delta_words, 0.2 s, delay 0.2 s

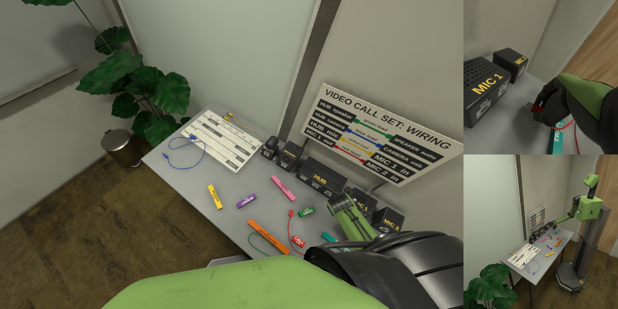R 473 804 158, 14 99 5, 78 -8 -62, 12, tips 15 33 124, 24 60 125, 6 60 125, -11 43 55. Base. Head -9 57. Camera 845, 0 84 54, 100 0 0

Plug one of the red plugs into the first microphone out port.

R right 9 down 2 away 9 cw 1 close 12t503520493i498490497m499492496r500500500 B500500500 E501500
